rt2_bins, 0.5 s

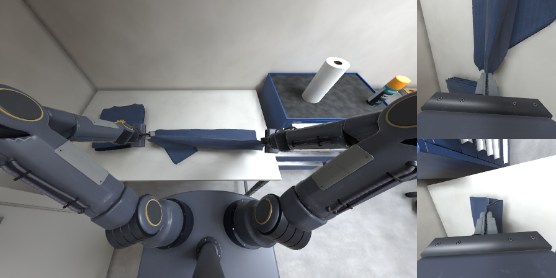R 432 -297 954, 51 -3 -86, -86 4 -51, 3. L 464 331 955, 51 -3 -86, -86 4 -51, 4. Base. Head 0 57. Camera 42 0 1588, 54 0 -84, 0 -100 0

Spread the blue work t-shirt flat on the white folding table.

0 82 130 86 128 119 128 253 82 130 86 128 119 128 255 128 128 128 128 128
